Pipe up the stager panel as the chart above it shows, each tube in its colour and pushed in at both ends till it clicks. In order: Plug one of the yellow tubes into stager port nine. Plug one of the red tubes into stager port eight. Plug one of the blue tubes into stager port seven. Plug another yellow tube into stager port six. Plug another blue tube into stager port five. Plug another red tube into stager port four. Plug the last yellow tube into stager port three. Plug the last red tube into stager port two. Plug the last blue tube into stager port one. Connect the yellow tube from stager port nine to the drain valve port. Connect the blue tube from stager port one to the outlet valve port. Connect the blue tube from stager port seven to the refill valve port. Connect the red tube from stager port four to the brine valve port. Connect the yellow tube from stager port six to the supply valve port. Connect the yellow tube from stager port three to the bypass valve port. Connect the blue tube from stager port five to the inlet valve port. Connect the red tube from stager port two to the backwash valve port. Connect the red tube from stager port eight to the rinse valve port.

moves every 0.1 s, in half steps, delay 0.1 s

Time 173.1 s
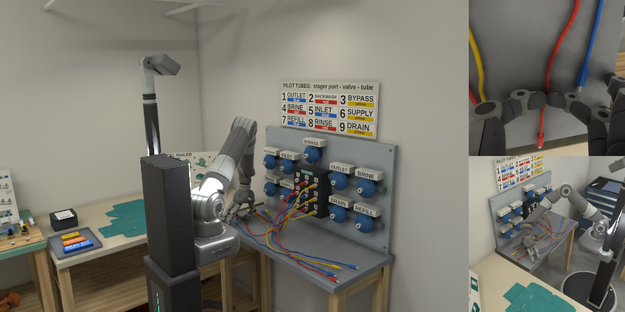C513 R503699719490600499409491460000t500488658i530596676m500508660r470600675e508565646

hold
hold
Rt500512492i500501499m500481487r500502499
Rt500505495i500512494m500491493r500510493
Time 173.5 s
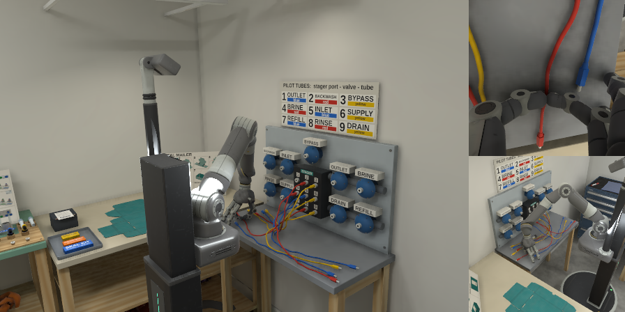C513 R503699719490600499409491460000t500488658i530596676m500508660r470601674e508565646

Rt500496498i500524485m500504498r500514491
Rt500492500i500518489m500509500r500520485
Rt500492500i500516489m500511500
Ri500511492m500508501r500511491
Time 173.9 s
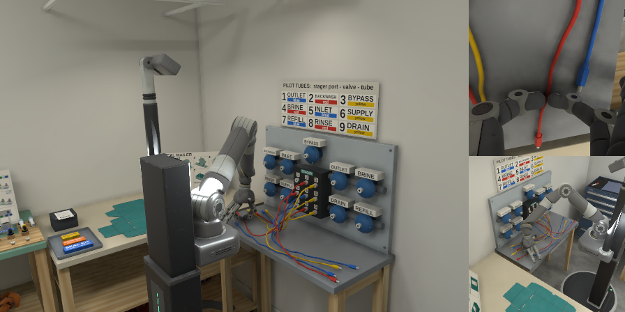C513 R503700719490600499409491460006t500484657i530615664m500513659r470616664e508565646

Rm500503500r500506495
Rt500499500
hold
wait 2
R495512497502500497500
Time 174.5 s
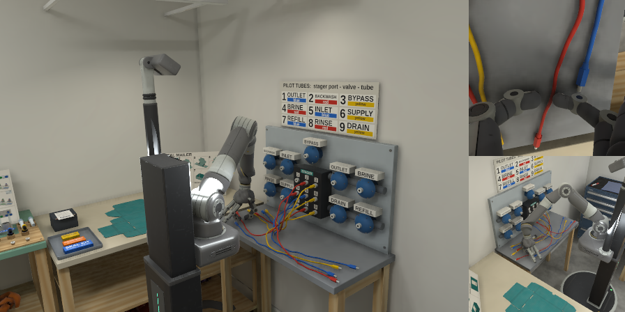C513 R503699719490600499409491460016t500479658i530624658m500518660r470624657e508565646

R490522494504502493500
R488516493503502495500
R487510490501500498500t500500502
R491506492
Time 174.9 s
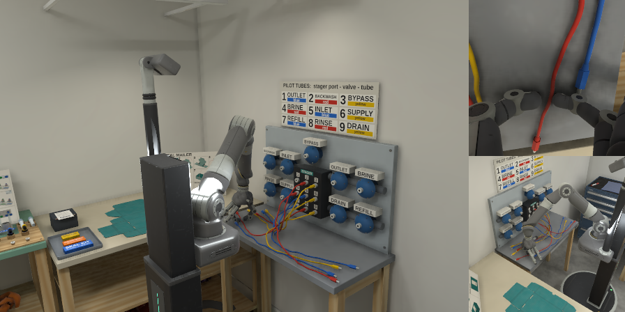C513 R501701718494600502408495460015t500480656i530624658m500518659r470624657e505564646

R491500495m500500501
R495490497t500499503
R497484498
Rt500500501
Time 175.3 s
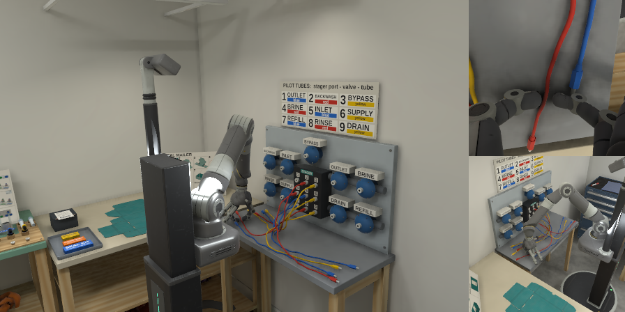C513 R500700717494600502408495460015t500480658i530624658m500518660r470624657e504562645

R500496500t500500499
hold
hold
R498488477501496498500
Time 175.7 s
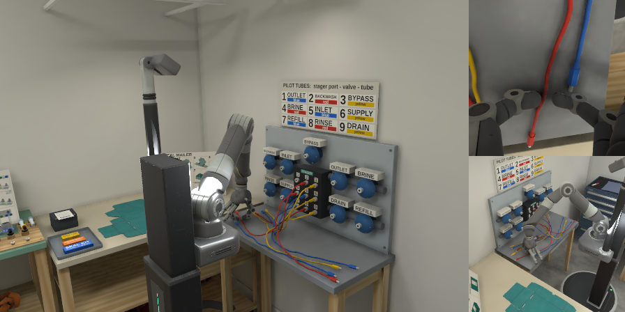C513 R500699717494600502408495460015t500479658i530624658m500518660r470624657e504561645

R492480455501492494500
R486484435503488492500
R485496425504484493500
R488510439503488495500
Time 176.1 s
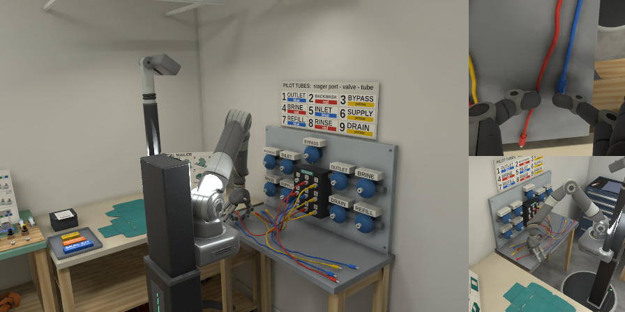C513 R498696706498600503412500453015t500479658i530624658m500518660r470624657e500552637

R491520457500492496500
R497526479499496497500
R499524494
R499516497
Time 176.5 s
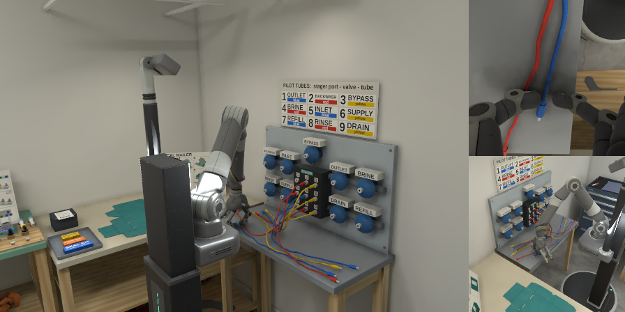C513 R496701698501600505414503449015t500479658i530624658m500518660r470624657e499552637

hold
Rt500501500m500501501
hold
hold
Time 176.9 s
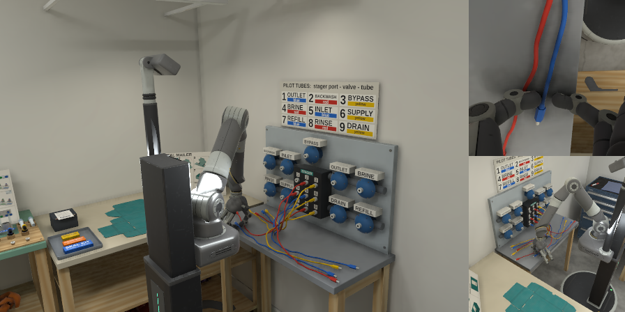C513 R496701698501600505414503449015t500479658i530624658m500517659r470624657e499552637

R500504500t500505500m500497501
R499504502m500496501
Rt500505500
Rt500505500m500496501
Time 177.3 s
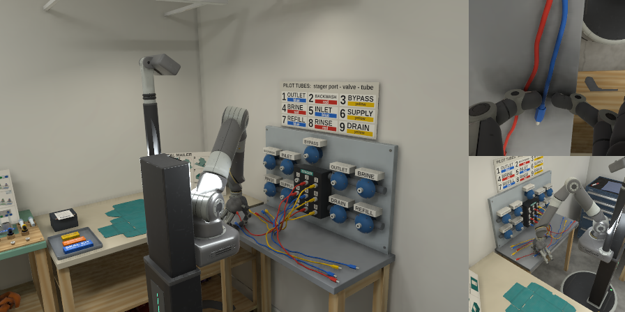C513 R496701699501600505414503449009t500482658i530624658m500515659r470624657e499552637

R500504500m500496501
Rt500504500m500496501
Rt500504500m500495500
Rt500500499m500495500
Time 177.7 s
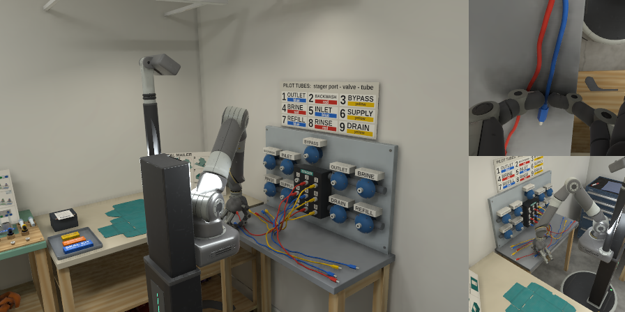C513 R496701699501600505414503449003t500485658i530624658m500511660r470624657e499552637

Rm500495500
Rt500500499m500499499
R502506501t500506497i500499501m500493496r500497503
Rt500511494i500496504m500486491r500493506
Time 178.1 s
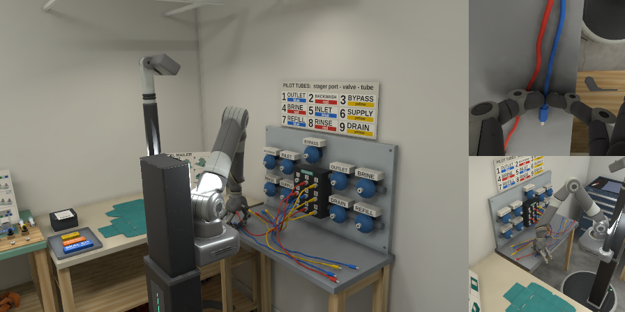C513 R496701699501600505414503449002t500484658i530624658m500509660r470624657e499552637

Rt500514492i500492507m500481487
Rt500513493i500491507m500482488r500492506
Ri500492506m500483489r500492506
Rt500512494i500492506r500492506
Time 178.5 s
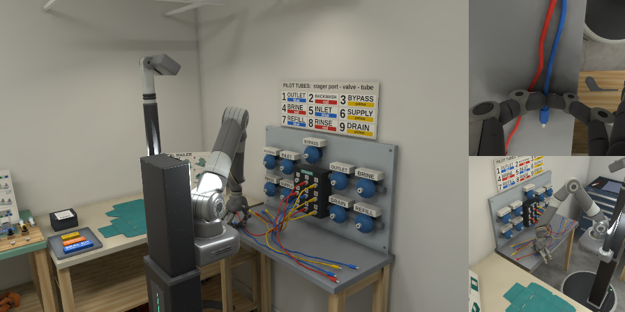C513 R496701699501600505414503449000t500487656i530617663m500507658r470618663e499552638

R499498497i500492505r500492505
R499476497i500492505m500483489r500492505
R499448497499502502500i500495503r500492505
R500420493500510504500t500512493i500494503m500482489r500492505
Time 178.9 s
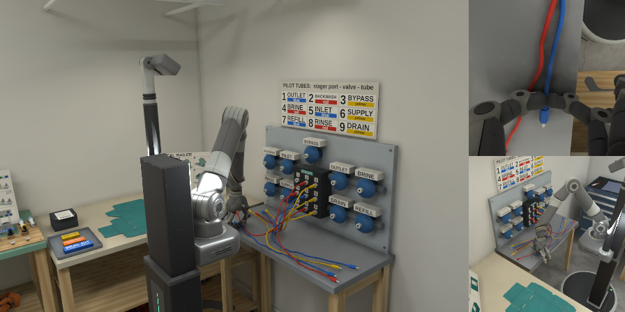C513 R496698699501600505414503449000t500488657i530606671m500507658r470607670e498549634

R503404488499520509500r500492505
R508404484501528510500i500495503r500494503
R516412482501532510500i500495502
R524426480502534508500
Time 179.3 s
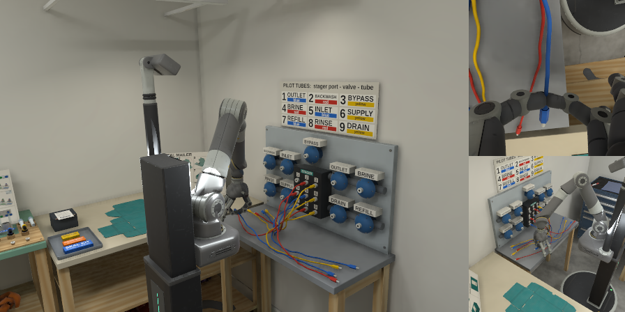C513 R497677696496600506407499464000t500488657i530601674m500507659r470598675e495540618

R533436481502536504500r500498501
R538444481502538501500i500497501r500497501
R541452483501536498500i500497501
R547458482500536496500
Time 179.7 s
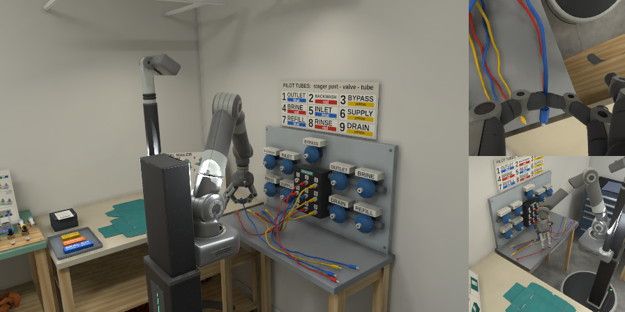C513 R504665692496599509401497488000t500488657i530597675m500507659r470596676e491535609

R550460484500536496500
R550462484500536496500
R552466485499536494500
R552470485498534492500
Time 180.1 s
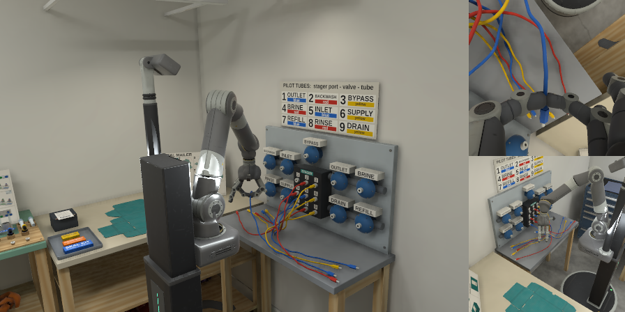C513 R516655688502599511402500520000t500488657i530595676m500507659r470594676e486532602

R556470485498534492500
R556470485499536494500
R556474485497536493500
R555476487495534492500
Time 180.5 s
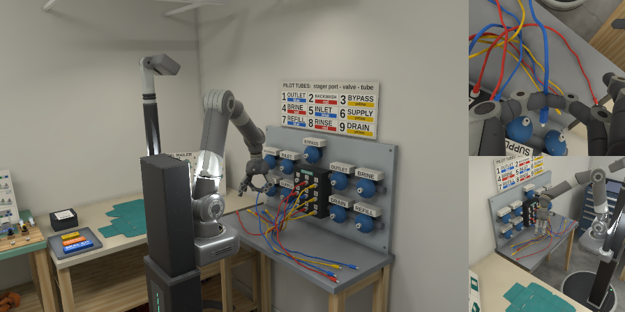C513 R529648684510599508411505546000t500488657i530595676m500507659r470594676e485532601

R555476487495534492500
R558478486495536492500
R557478488497536493500
R559484496497532493500
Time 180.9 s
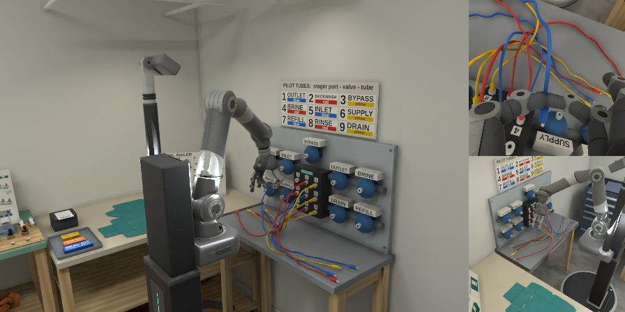C513 R540643681515599502425510566000t500488657i530595676m500507659r470594676e487532602

R559490504494528494500
R553500514495518497500
R542508519
R523506512
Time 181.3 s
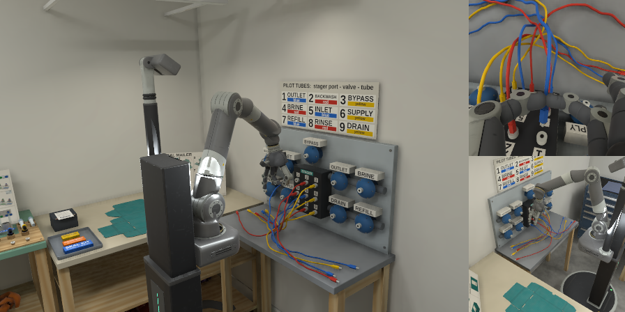C513 R554641683518598495441515580000t500488657i530595676m500507659r470594676e494536609

R505502503501500498500
hold
hold
hold
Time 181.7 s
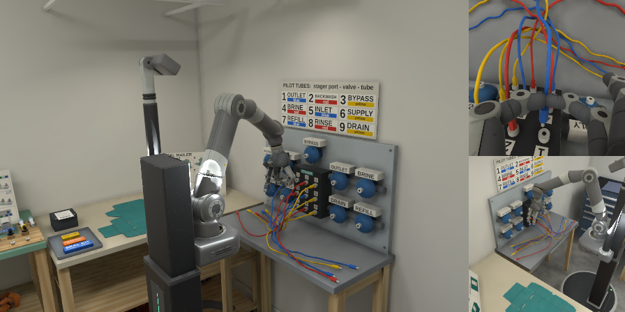C513 R555642683519598495442515580000t500488657i530595676m500507659r470594676e495536609

hold
hold
hold
R509498508
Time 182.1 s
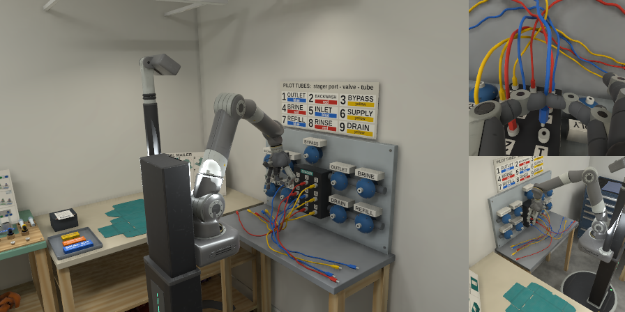C513 R555642684519598496441515580000t500488657i530595676m500507659r470594676e494536609

R516496517
R514498516
R510500511
R507500507
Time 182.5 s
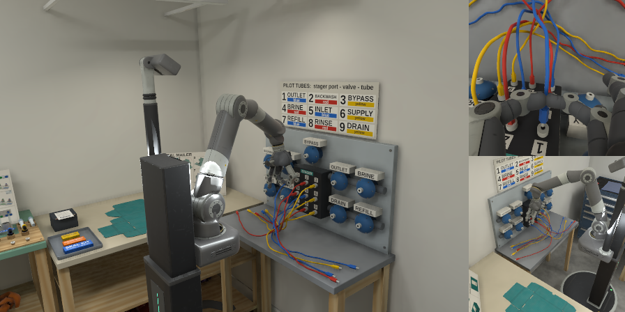C513 R558642686519598495441515580000t500488657i530595676m500507659r470594676e497538612

R509502505
R510506504
R510506504
R507500504
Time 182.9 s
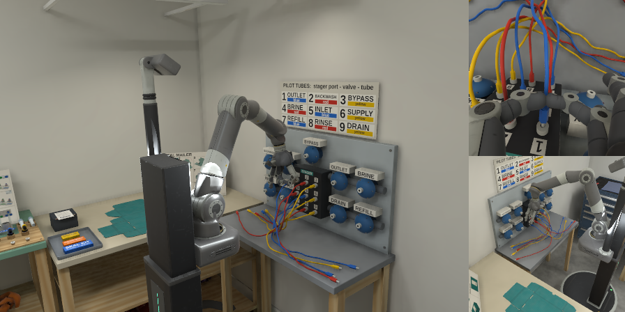C513 R560642688519598496441515580000t500488657i530595676m500507659r470594676e498538612

R507492504
R505488503
R507488504
R510490506
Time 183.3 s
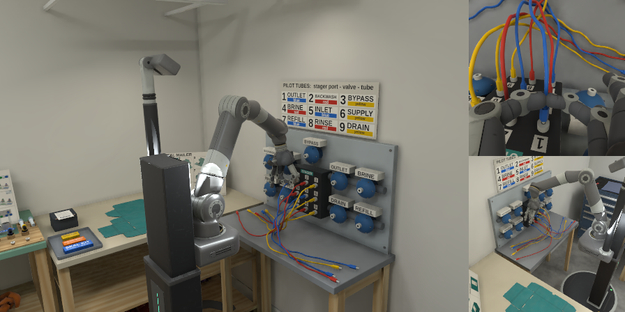C513 R561641688519598496441515580000t500488657i530595676m500507659r470594676e499539613

R514496508
R515500509
R519500512
R520500513
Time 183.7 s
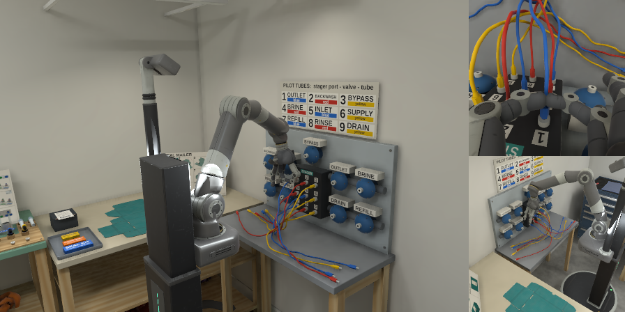C513 R562640689519598495441515580000t500488657i530595676m500507659r470594676e500540614

R519502512
R513502510t500513492m500479487
hold
R514502508
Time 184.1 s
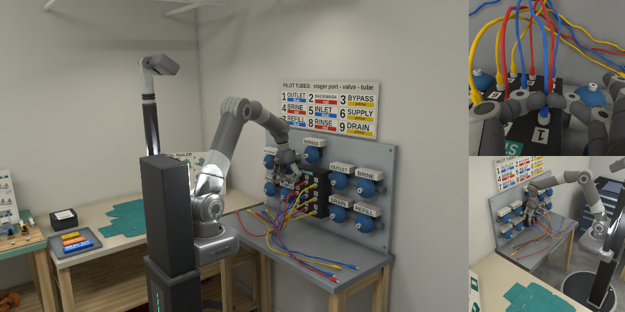C513 R564640690519598495442515580000t500487658i530595676m500508660r470594676e501540615

hold
hold
R503500499m500480487
R491498492t500509494i500508497m500486491r500508496
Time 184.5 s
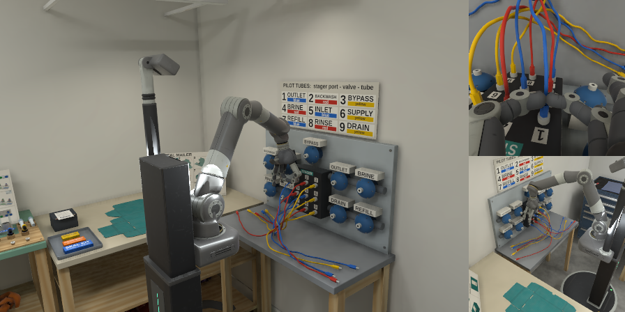C513 R563640690519598496441515580000t500487658i530595676m500508660r470594676e500540614

R494500494t500500498i500520489m500499497r500517491
Rt500494499i500523486m500508499r500523487
R498500499t500492500i500518488m500510499r500520487
Rt500492501i500514489m500510500r500515489
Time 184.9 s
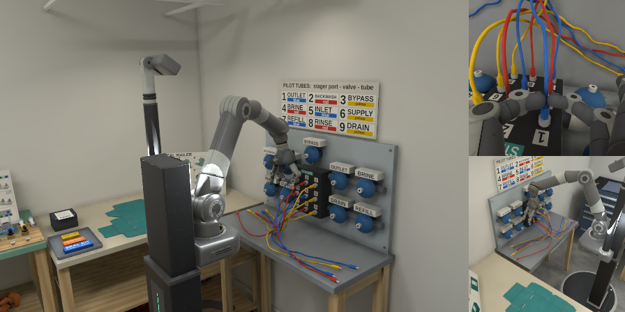C513 R563640689519598496441515580007t500483657i530616664m500514659r470616665e499539614

Rt500496501m500505501r500509492
Rm500501500
R498496499m500499500
R490478496t500501500r500505496
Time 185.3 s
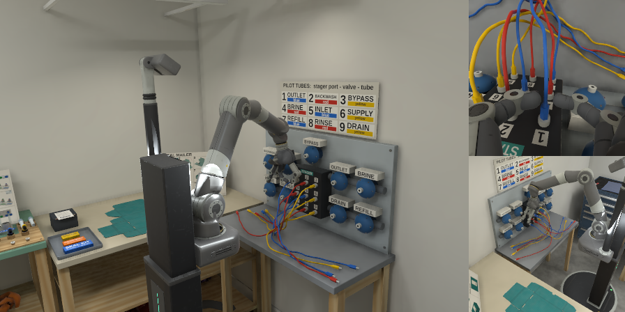C513 R562640689519598496441515580016t500479658i530624657m500519660r470621660e499539613

R483458494r500505496
R483454485502502501500
R489462472503504502500r500501499
R502480447505510503500
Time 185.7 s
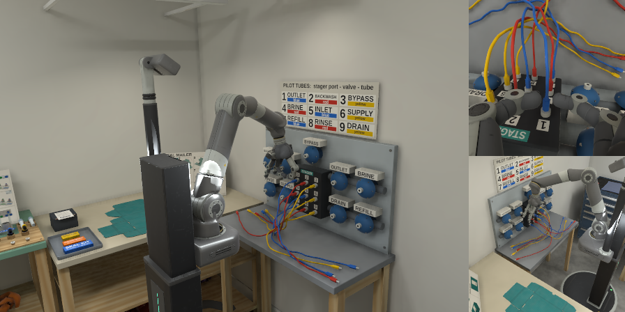C513 R559631686519598497442513581015t500480658i530624657m500518660r470624658e494536608

R512494423508514503500
R522506408512516503500
R525512403512516503500
R526514401512518503500
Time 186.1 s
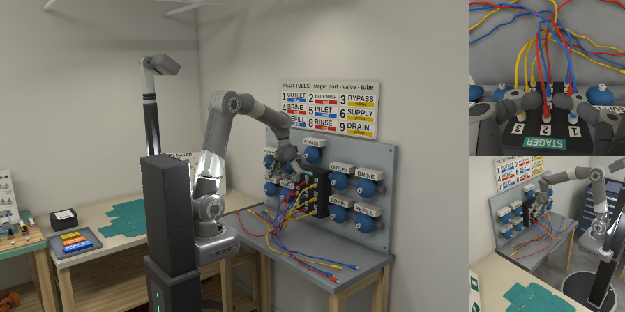C513 R563632666517599503452505588015t500480658i530624657m500518660r470624658e487531596

R525514403512518503500
R525516403511518502500
R527520404512518500500
R527524406510520499500
